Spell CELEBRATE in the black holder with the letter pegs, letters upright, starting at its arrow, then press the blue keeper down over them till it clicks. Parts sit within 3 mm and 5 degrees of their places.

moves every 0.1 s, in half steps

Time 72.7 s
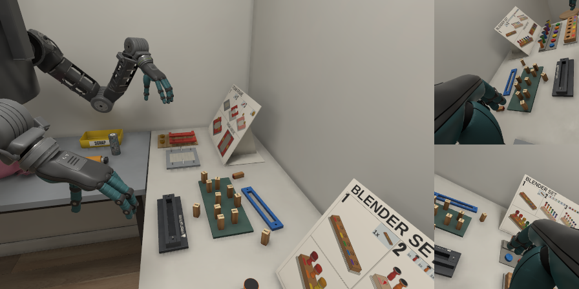C526 R445581348509599508600491500096t515488623i521606624m504606625r487607622e343587344 L440567489501599490420507559096t515512623i521394624m504394625r487393622e364583541

hold
L508476502501500494500
L519438504504500485500
L531384506505500472500
L534338508508500461500
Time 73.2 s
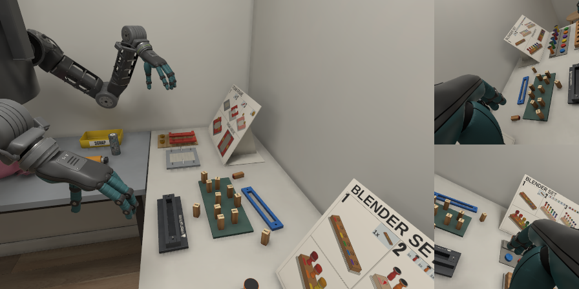C526 R445581348509599508600491500096t515488623i521606624m504606625r487607622e343587344 L445551490515599493421516560096t515512623i521394624m504394625r487393622e371577541

L528332505508500461500
L514364503506500467500
L506418501504500481500e528454510
L500466500502500492500
hold
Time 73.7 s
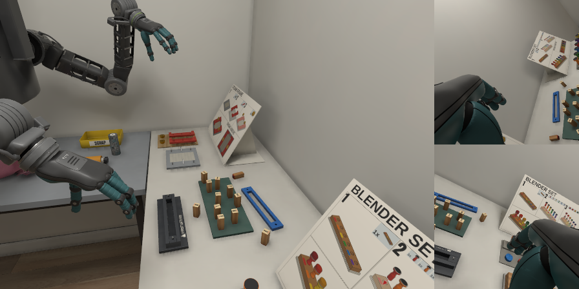C526 R445581348509599508600491500096t515488623i521606624m504606625r487607622e343587344 L449526491534594497426529561096t515512623i521394624m504394625r487393622e382562543

L500502500
hold
B503500500
B511500500
B523500500
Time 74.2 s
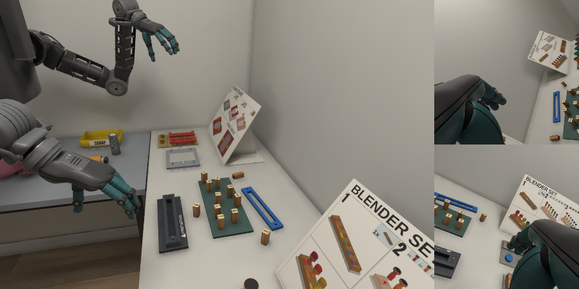C526 R447581349509599508600491500096t515488623i521606624m504606625r487607622e344587344 L451526491534594497426529561096t515512623i521394624m504394625r487393622e384562543

B536500500
B546500500
B555500500
B561499500
B566499500
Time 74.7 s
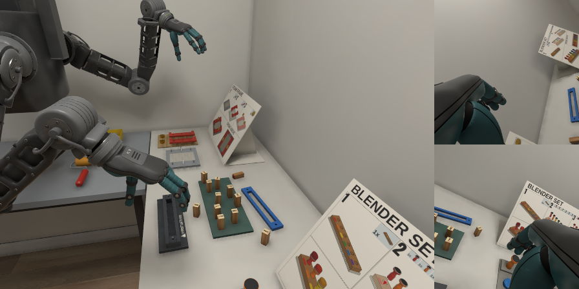C526 R470581354509599508600491500096t515488623i521606624m504606625r487607622e368587349 L474526496534594497426529561096t515512623i521394624m504394625r487393622e408562548

B568500500
B568500499
B566500499
B562500500
B556500500
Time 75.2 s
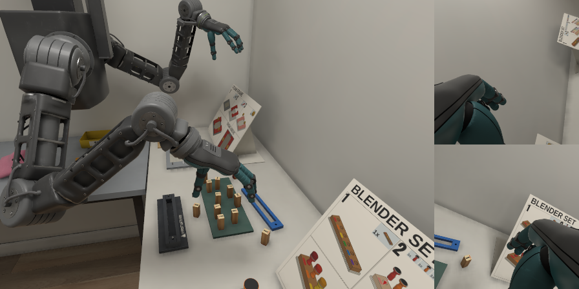C526 R505581361509599508600491499096t515488623i521606624m504606625r487607622e402587357 L509526503534594497426529561096t515512623i521394624m504394625r487393622e442562555

B547500500
B538500500
B527500500
B515500500
hold
